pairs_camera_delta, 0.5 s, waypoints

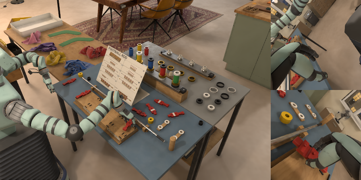R -36 204 1367, 0 77 64, 85 33 -40, 28, tips 13 19 105, 17 59 106, 3 59 105. L -584 -3 1533, 1 76 65, -65 -49 59, 43, tips 12 -11 104, 18 -67 105, 3 -67 105. Base. Camera 1089, 0 -77 -64

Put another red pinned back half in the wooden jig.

R: position x=-6 y=+39 z=-25 rotation rx=-0.4 ry=+11.5 rz=+9.5 grip=-15 thumb thumb_x=+1 thumb_y=+11 thumb_z=-2 index index_x=+0 index_y=-8 index_z=-2 middle middle_x=+0 middle_y=-4 middle_z=-1 | L: position x=+0 y=+0 z=+0 grip=-1 thumb thumb_x=+0 thumb_y=+0 thumb_z=+0 index index_x=+0 index_y=+0 index_z=+0 middle middle_x=+0 middle_y=+0 middle_z=+0 | base forward=+0 left=+0 turn_left=+0.0
